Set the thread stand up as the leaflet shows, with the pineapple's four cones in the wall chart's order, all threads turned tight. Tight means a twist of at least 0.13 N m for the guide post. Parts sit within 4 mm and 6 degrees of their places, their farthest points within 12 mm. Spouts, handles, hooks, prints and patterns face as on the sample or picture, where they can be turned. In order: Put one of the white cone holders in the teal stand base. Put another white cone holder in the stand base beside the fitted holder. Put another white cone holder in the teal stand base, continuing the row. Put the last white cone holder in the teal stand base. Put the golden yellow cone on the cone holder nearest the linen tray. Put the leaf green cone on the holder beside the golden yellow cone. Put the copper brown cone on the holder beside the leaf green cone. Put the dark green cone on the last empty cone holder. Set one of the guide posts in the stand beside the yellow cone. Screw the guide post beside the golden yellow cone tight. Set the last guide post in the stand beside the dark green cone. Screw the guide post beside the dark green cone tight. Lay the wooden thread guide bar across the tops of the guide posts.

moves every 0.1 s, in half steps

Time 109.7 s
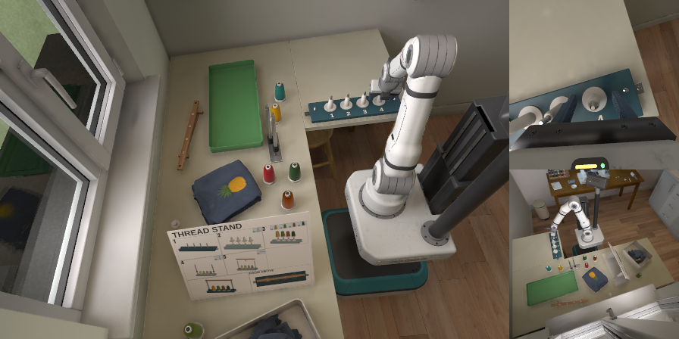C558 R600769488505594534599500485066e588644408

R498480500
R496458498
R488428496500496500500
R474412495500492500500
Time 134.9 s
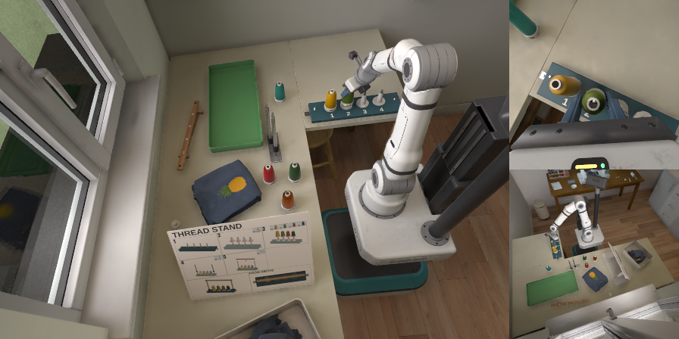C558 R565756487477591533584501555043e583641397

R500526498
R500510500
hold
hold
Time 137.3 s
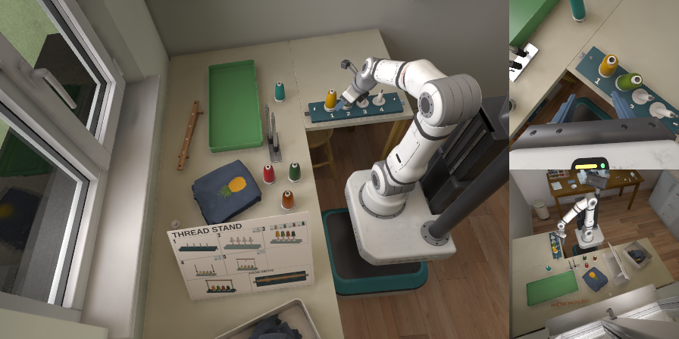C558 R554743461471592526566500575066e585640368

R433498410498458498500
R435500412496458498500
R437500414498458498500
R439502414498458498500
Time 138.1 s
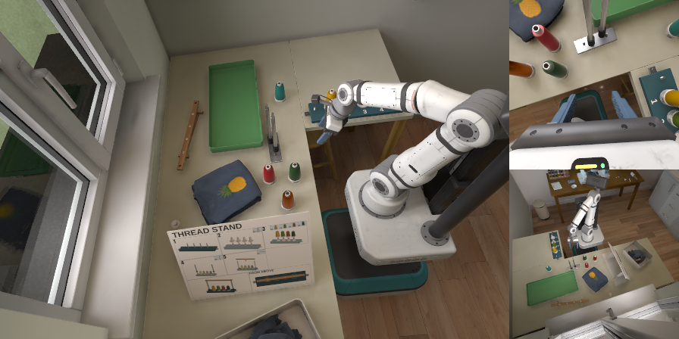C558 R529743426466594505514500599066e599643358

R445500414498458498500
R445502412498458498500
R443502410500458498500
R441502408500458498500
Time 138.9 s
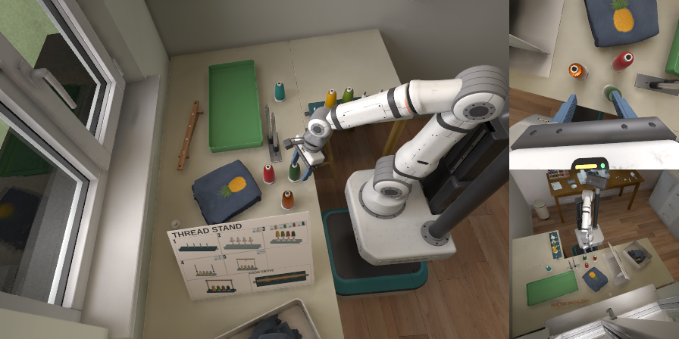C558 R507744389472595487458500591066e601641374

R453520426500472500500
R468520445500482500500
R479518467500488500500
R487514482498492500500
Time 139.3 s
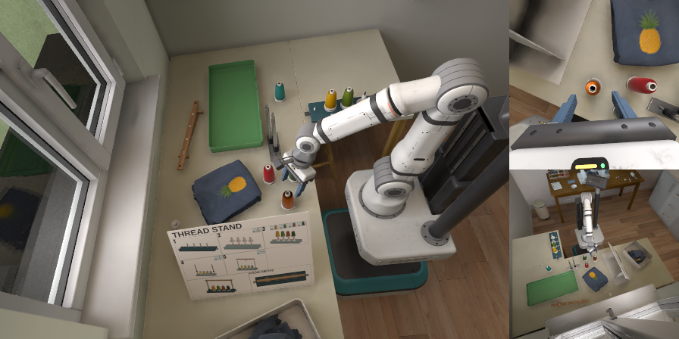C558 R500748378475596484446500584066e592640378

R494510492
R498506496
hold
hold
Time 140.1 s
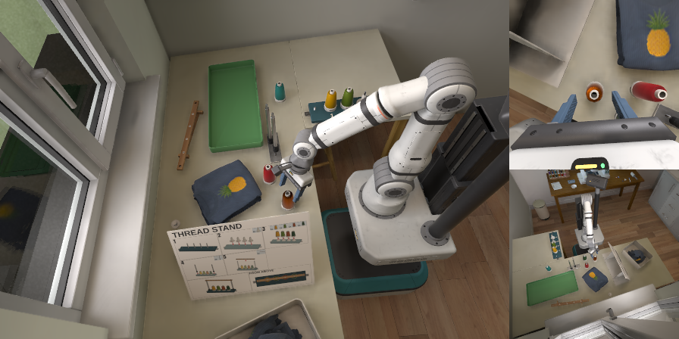C558 R498754376475595483444500583066e587640379

R492564494
R494556494
R494540496
R498522498
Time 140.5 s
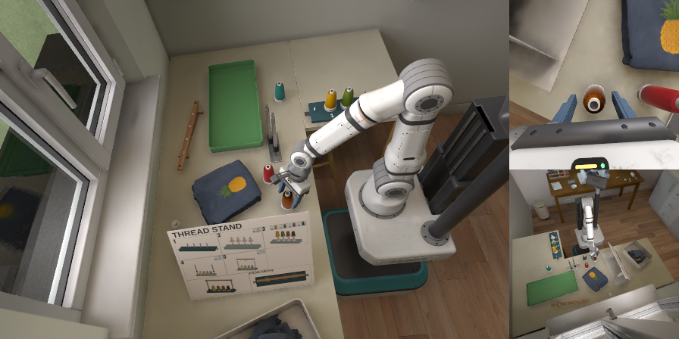C558 R497764375475595483444501583066e576640380

R498512500
R498506500500498500500
hold
hold
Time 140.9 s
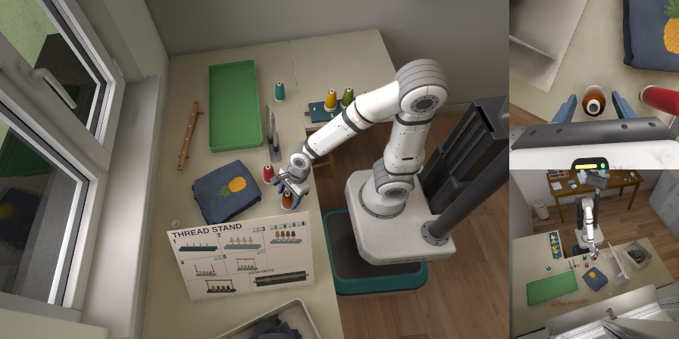C558 R497766375476595483443501582066e574640380

hold
R500500500500500500474
hold
hold
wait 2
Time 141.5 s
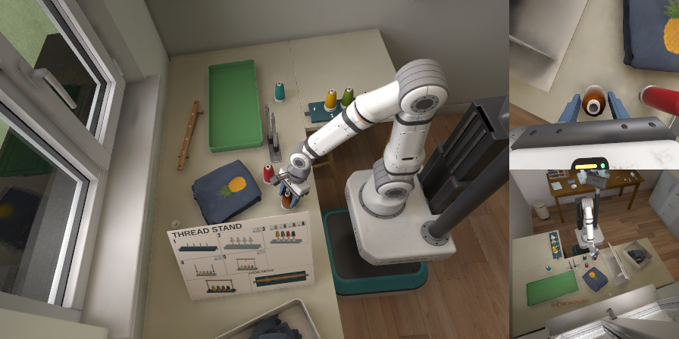C558 R497766375476595483443501582050e574640380

hold
hold
hold
R504490502500500500497
R508476508
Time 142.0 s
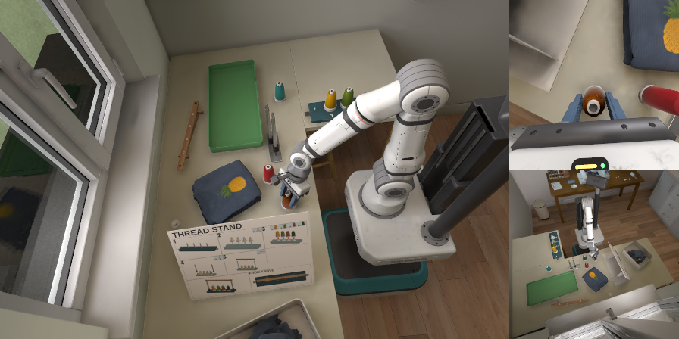C558 R498765375476595483443501582042e574640380

R513450518500504500500
R519424527500510500500
R527408539500518500500
R536404551500522500500
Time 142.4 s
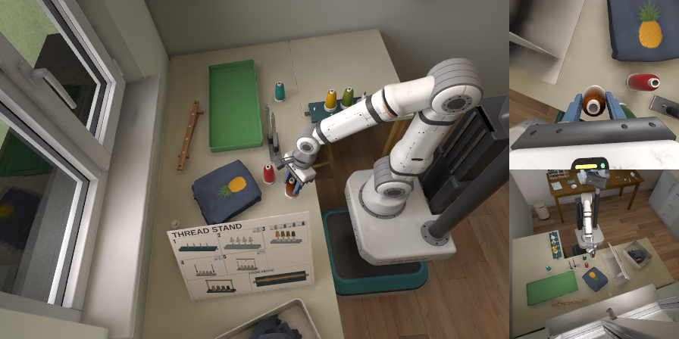C558 R502749381474595484451501587042e590640378

R538412565500526500500
R543426578500528500500
R547446590502528498500
R550468600502528498500
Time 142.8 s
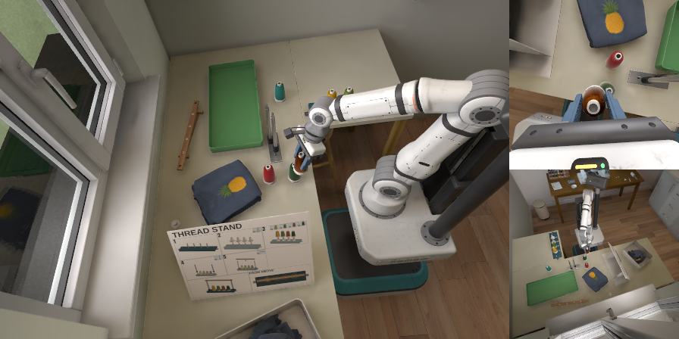C558 R511735398472595490468501595042e606643370

R548490606500530498500
R548508610500532500500
R548518610500534500500
R552522610502534498500
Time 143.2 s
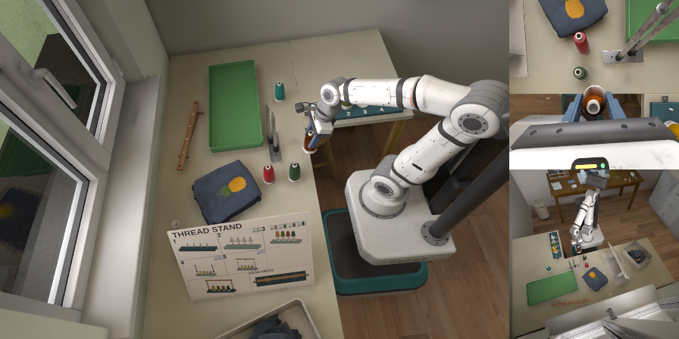C558 R521736419470595495490501599042e601643363

R556518608502534498500
R562512606502534498500
R568504602502534500500
R574498597502534500500
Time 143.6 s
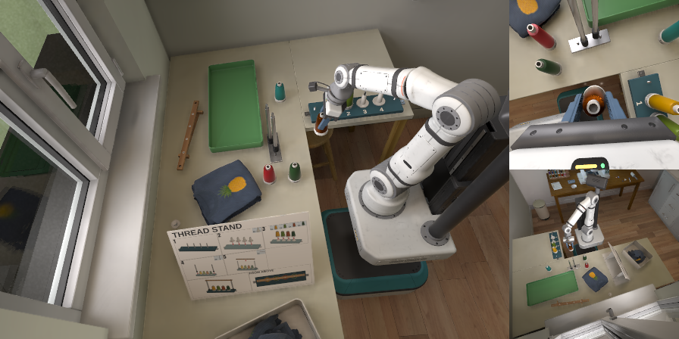C558 R533738440470595503513501599042e592641364

R578492593500534498500
R581486591500534498500
R585480587502532498500
R587476583502532500500
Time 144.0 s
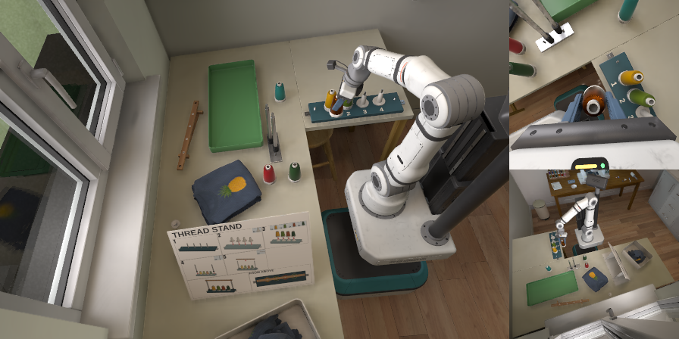C558 R550734458471595510535501594042e586640368

R589476579500532500500
R589480579500530498500
R591488581500528498500
R591500581502528498500
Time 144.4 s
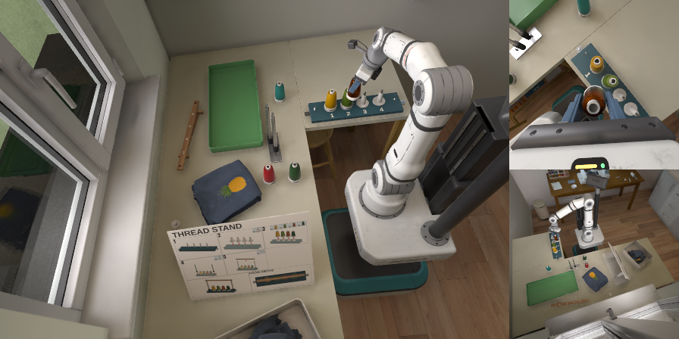C558 R568731473474595515553501585042e583640376

R583520577502526500500
R569536565502522500500
R550544550500518498500
R533542533500512498500
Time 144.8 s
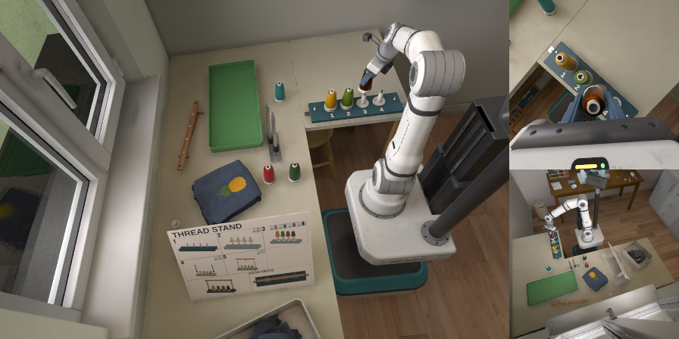C558 R580738485477595519565501576042e584640389

R517532519500508500500
R508520510
R504512506
hold
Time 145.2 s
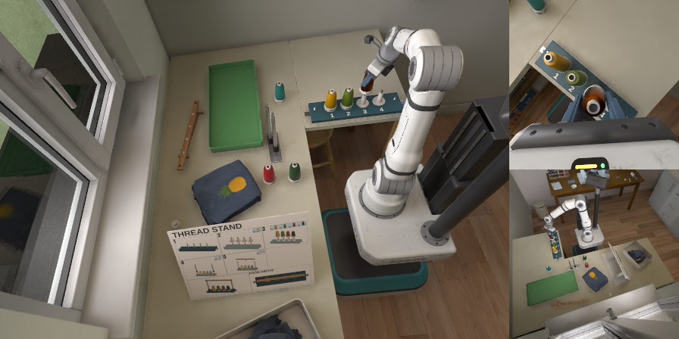C558 R582742487477595519567501574042e585641394

R500502500500502498500
hold
hold
hold
R500516500
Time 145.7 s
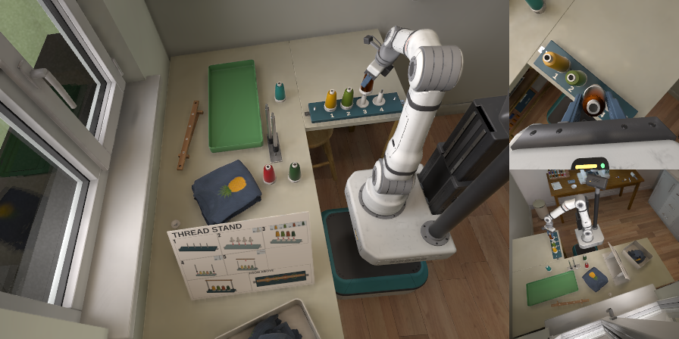C558 R582742487478596519567501574042e585641394

R500532502
R500552502
R500560502
R500564498
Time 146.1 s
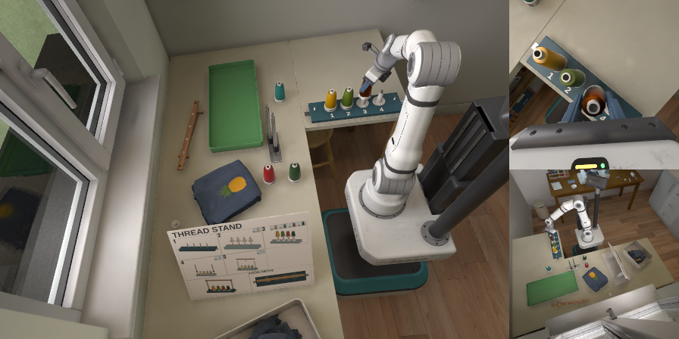C558 R582749487478596519567501574042e586642399

R500556500
R500542500
R500528500
hold
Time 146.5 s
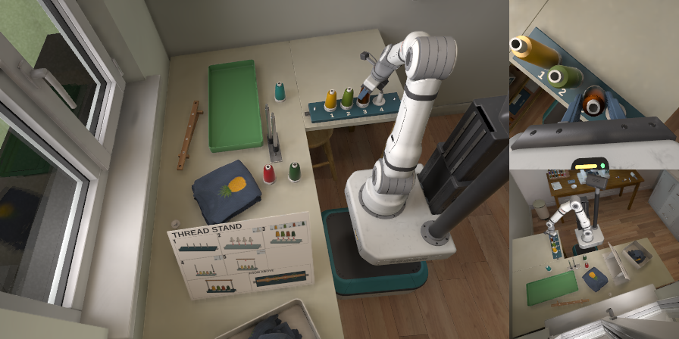C558 R582760487478596519568501574042e587643405

hold
R500502500
hold
hold
R500500500
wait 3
R500500500500500500524
hold
hold
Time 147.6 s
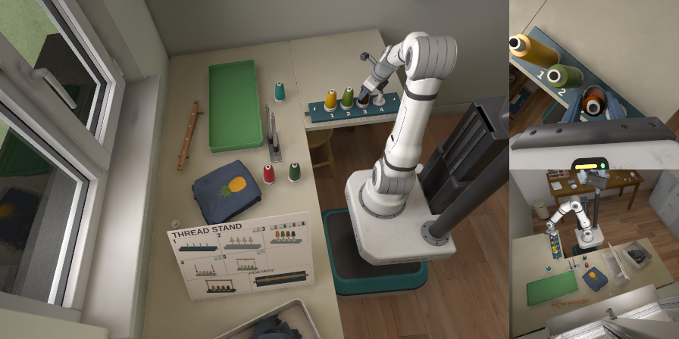C558 R582760487478595519568501574046e587643405

hold
hold
hold
R502494498
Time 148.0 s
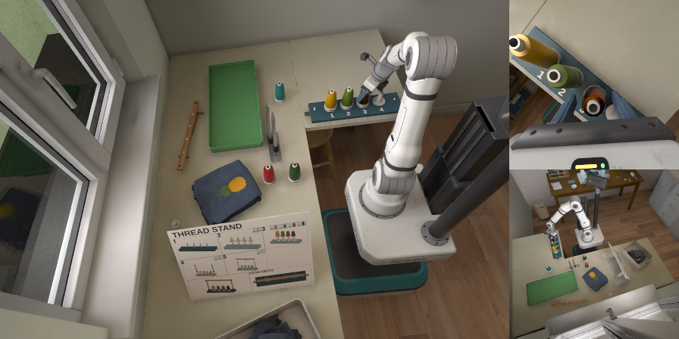C558 R582760487478596519568501574066e587643405

R506480492
R511460484
R515442473
R507436464500498500500
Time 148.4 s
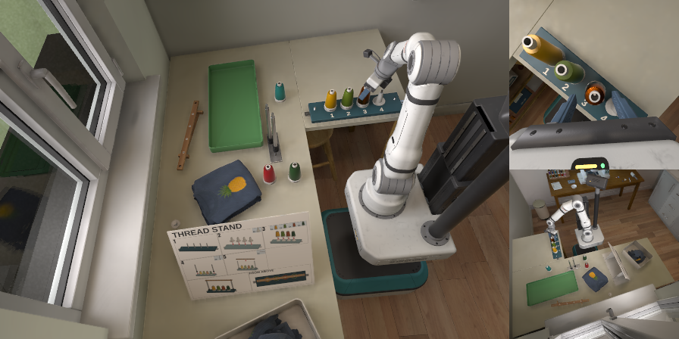C558 R584753484478595520567501574066e586642398

R482444447498494500500
R457460434498492498500
R437474424496490498500
R427486419496488498500
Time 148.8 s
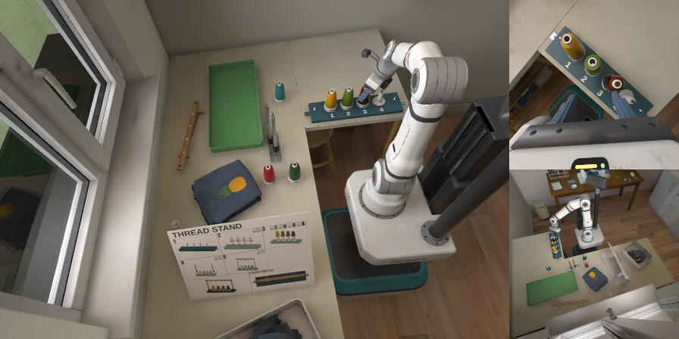C558 R577744472478596517564501577066e584640382

R421494419496488498500
R419498419498488498500
R419498421498486500500
R419500421498486500500
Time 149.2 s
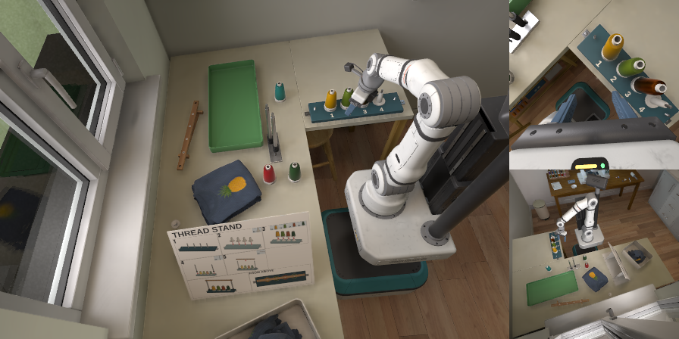C558 R561743455478597514557501582066e585641366

R417500423498486498500
R417500423498486498500
R417500423498486500500
R417500421498486500500
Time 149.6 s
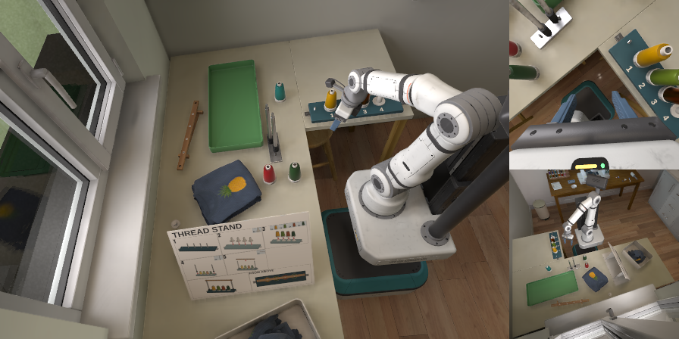C558 R545743439479597511549501587066e593642359

R417500421500486500500
R415500421500486500500
R415500423498486502500
R415502423498488502500
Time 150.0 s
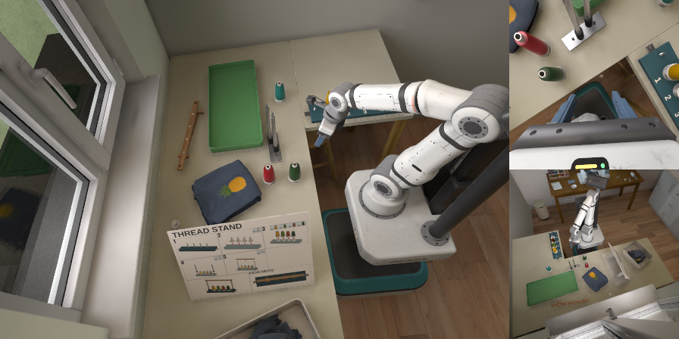C558 R529743424479597510540500591066e602643362

R415506423500488502500
R419510427500488502500
R430516437498490502500
R444518450498494502500
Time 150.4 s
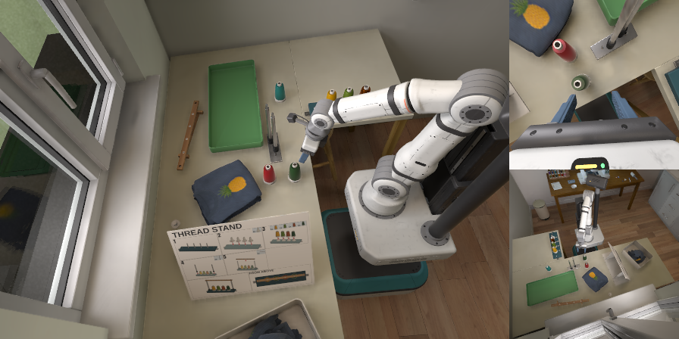C558 R514745409478597508533500594066e600641371

R461518465500496502500
R473516479500496502500
R486512489
R492508494
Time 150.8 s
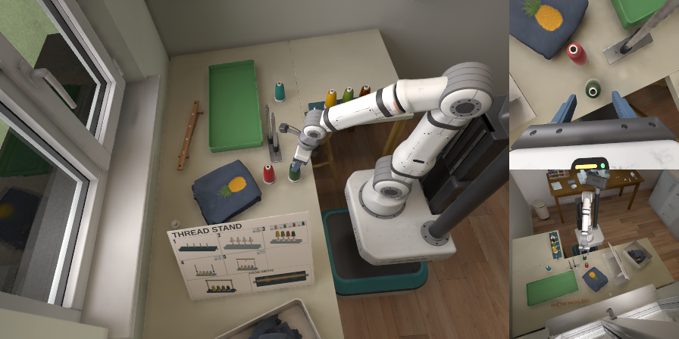C558 R508749404477597508531500595066e596641375

R496504498
hold
R500502500
hold
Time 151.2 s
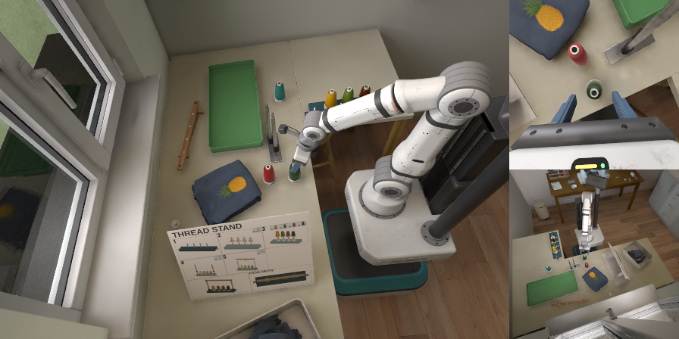C558 R507749404476597508531500595066e595640375

hold
hold
R498518500
R496538502
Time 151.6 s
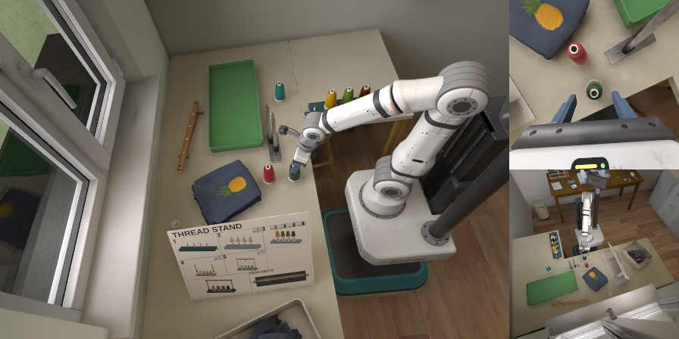C558 R507752404476597508531500595066e594640376

R492558502
R492562502
R492554502
R496538502
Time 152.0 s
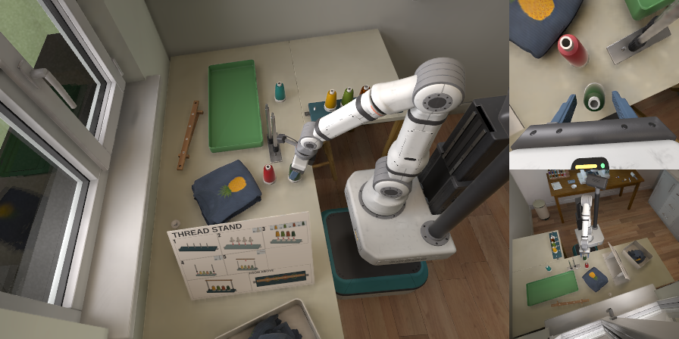C558 R506763404477597508531500595066e583640379

R498522500
R498512500
R498506500
R500504500
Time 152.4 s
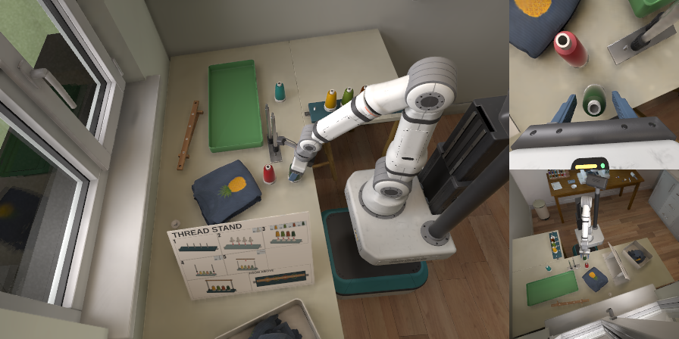C558 R505766404477597508531500595066e579640381

hold
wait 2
R500500500500500500473
hold
hold
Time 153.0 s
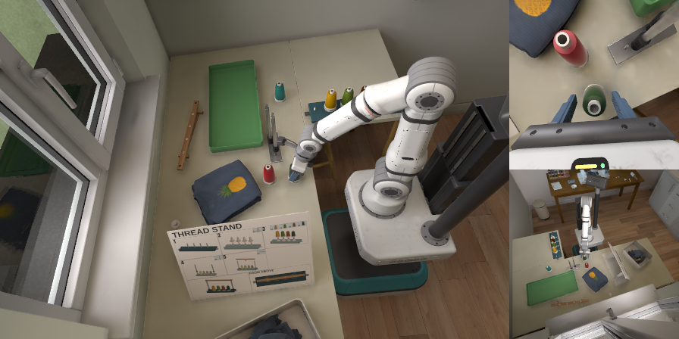C558 R505766404476597508531500595061e579640381

hold
hold
hold
R502490504
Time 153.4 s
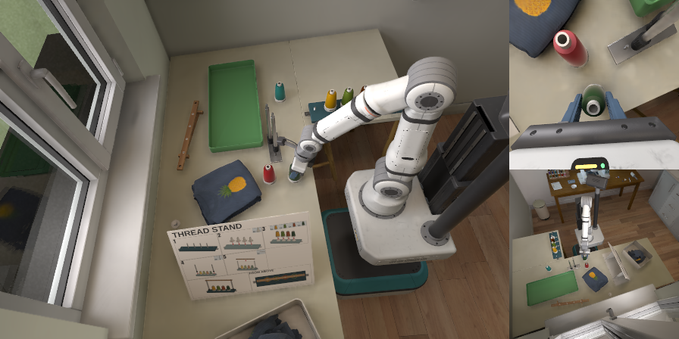C558 R505766404476597508531500595043e579640381

R506476508500500500496
R519458519500506500500
R537446537500518500500
R556446558500532500500
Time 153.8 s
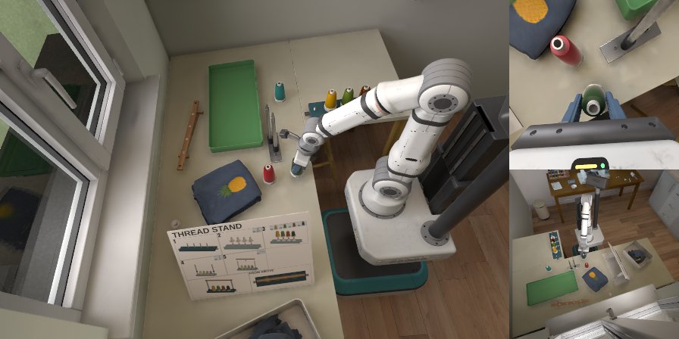C558 R509759408477597509536500593042e588640377

R573458571500542498500
R583470579500550498500
R587478583500554498500
R589480585500556498500
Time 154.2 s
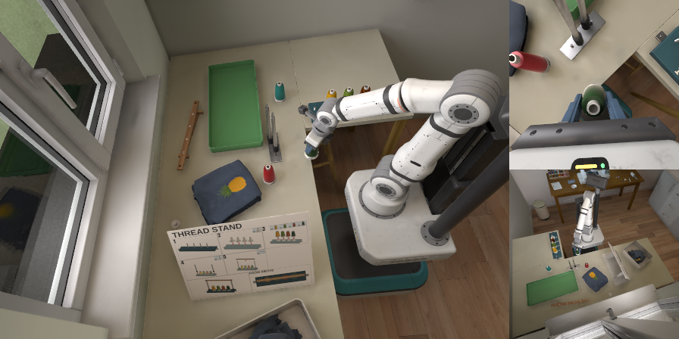C558 R525752423481597515564501577042e597641369

R589484585500558498500
R589482583500560498500
R591480581502562496500
R591476581502564496500
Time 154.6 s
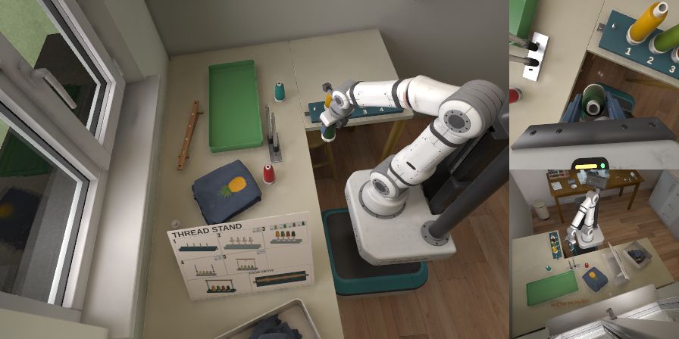C558 R542748440489597520589501545042e595642363

R591474579500564498500
R591470579500564498500
R593466577500564498500
R593464575502564498500
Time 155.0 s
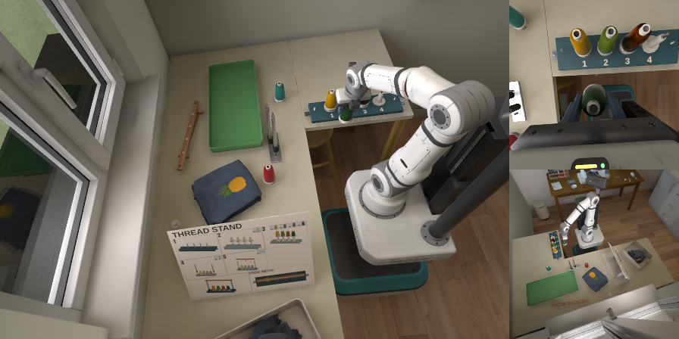C558 R560742455499597522600500503042e589641364

R591462573502562498500
R591462571502560498500
R593464571502560498500
R595474572502558498500
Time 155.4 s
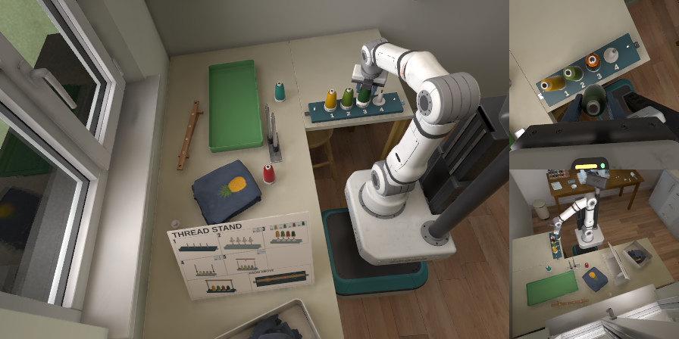C558 R579734469509597521592500462042e584640372

R593486575502554498500
R585506571500550498500
R574528561502542498500
R554540548502532498500
